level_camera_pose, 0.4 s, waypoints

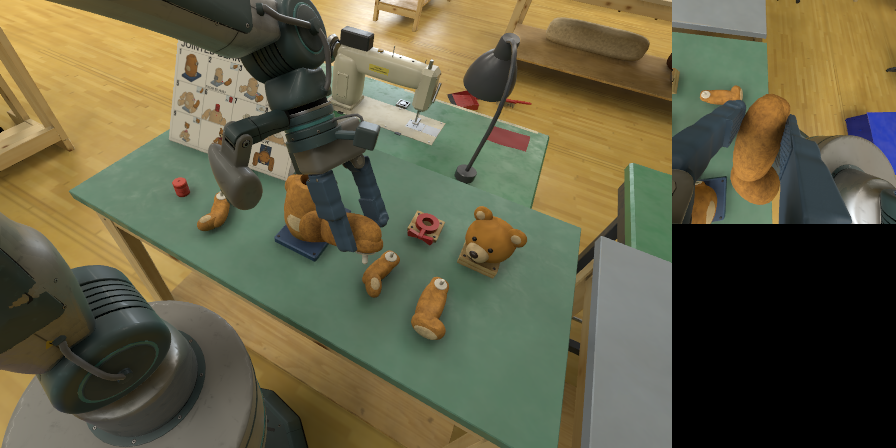R 40 365 290, 35 83 -43, -73 -5 -68, 47. Base. Camera 1551, 5 75 66, 100 -6 0
R510591323535583457427495432047 B500500500

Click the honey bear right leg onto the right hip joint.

R485587337545573449468460414038
